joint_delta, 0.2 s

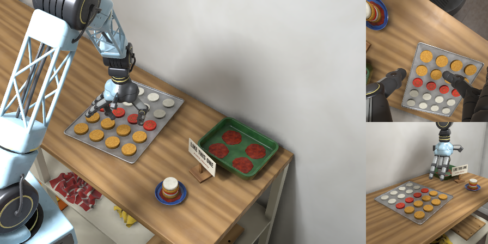R joints -8 32 21 118 -20 33 -83, 573 246 1046, 0 0 -100, -59 81 0, 81, tips 0 -59 176, 30 125 157, 0 46 178, -30 125 157. Torso joints 641. Base. Camera -40 -786 2195, 46 54 -70, 76 -64 1

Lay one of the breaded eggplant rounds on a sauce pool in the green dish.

R488526508500475483475490t500509500i500500500m500498500r500500500 B500500500
